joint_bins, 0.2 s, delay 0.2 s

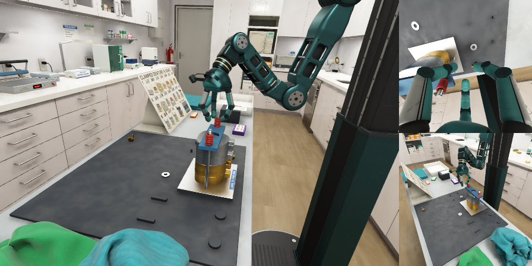R joints -11 10 125 20 -99 159, 427 104 1057, -1 1 -100, -75 -66 1, 36, tips 0 -27 153, 23 13 152, -23 13 153. Torso joints 827. Base. Camera 397 826 1287, 10 -92 -38, -99 -13 5

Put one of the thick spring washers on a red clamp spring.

132 119 109 123 157 128 63 128 128 128 128 128 128 128 128 128 128 128 128 128
